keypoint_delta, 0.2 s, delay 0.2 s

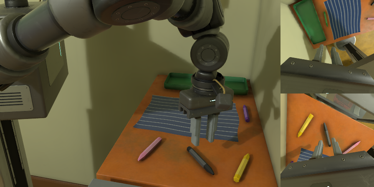R 139 351 543, 0 100 0, -93 0 -36, 29. L 146 98 966, 0 100 0, -74 0 -67, 26. Base. Camera 1283, -1 40 92, 100 2 0

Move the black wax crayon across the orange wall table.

R501509500499500501499500501 L500500500 B500500500
